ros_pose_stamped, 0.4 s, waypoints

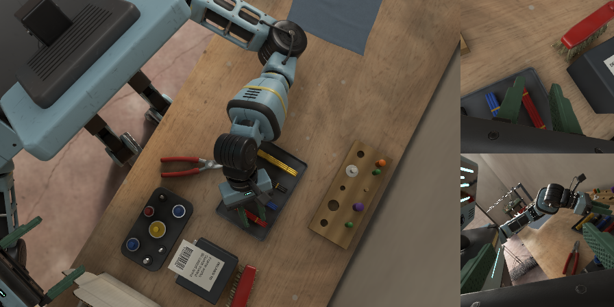R 391 -270 317, 12 99 -7, 91 -14 -39, 110. L 615 32 98, 61 -30 -73, -43 -90 2, 31. Camera 579 -19 1055, -12 13 -99, 71 70 1
right_pose: {position: {x: 0.3909, y: -0.2697, z: 0.3174}, orientation: {x: -0.633, y: -0.366, z: -0.410, w: 0.545}}
right_gripper: {position: 0.1100}
left_pose: {position: {x: 0.6146, y: 0.0316, z: 0.0979}, orientation: {x: 0.909, y: -0.201, z: 0.354, w: 0.088}}
left_gripper: {position: 0.0314}

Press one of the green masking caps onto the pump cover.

right_pose: {position: {x: 0.3911, y: -0.2698, z: 0.3174}, orientation: {x: -0.633, y: -0.367, z: -0.410, w: 0.545}}
left_pose: {position: {x: 0.7315, y: 0.1325, z: 0.0969}, orientation: {x: 0.922, y: -0.081, z: 0.376, w: 0.045}}
